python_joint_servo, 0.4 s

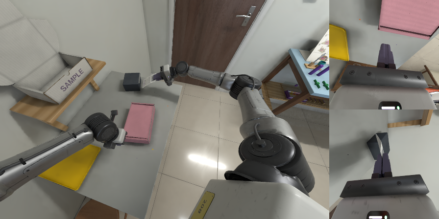R joints 36 67 -42 89 126 -32 -150, 598 -415 148, 70 62 -36, 27 25 93, 0. L joints 102 11 -114 102 97 -66 33, 456 -18 122, 0 0 -100, -81 -59 0, 0. Torso joints 301. Base. Camera 205 -51 635, 34 -39 -85, -75 -66 0
right.servo_j([0.633, 1.174, -0.730, 1.554, 2.197, -0.559, -2.626])
right.gripper.move(0.000)
left.servo_j([1.776, 0.195, -1.997, 1.779, 1.701, -1.157, 0.576])
left.gripper.move(0.000)
torso.move(0.301)
base.move(0.000, 0.000, 0.000)

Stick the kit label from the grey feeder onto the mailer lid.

right.servo_j([0.543, 1.276, -0.827, 1.893, 2.120, -0.197, -2.489])
left.servo_j([1.778, 0.194, -1.997, 1.779, 1.702, -1.157, 0.576])
